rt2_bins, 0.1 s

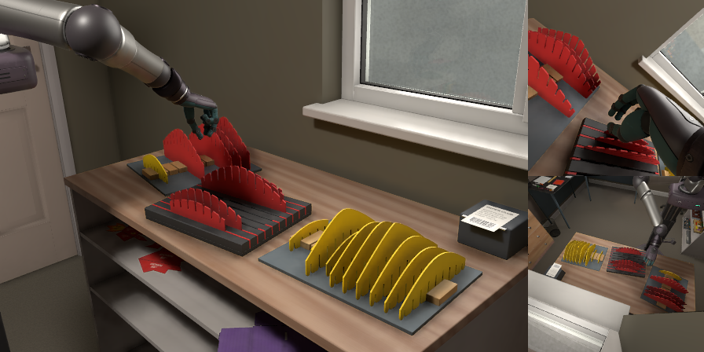R 556 -105 182, 12 -1 -99, 99 -2 12, 9, tips 15 35 124, 24 58 125, 6 59 125, -10 40 66, -21 39 60. Base. Camera -291 -1329 632, 61 70 -37, 75 -67 -4

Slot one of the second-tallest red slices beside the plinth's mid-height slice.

0 139 144 130 128 124 127 231 128 128 128 128 128 128 128 128 128 128 128 128 128 128 128 128 128 128
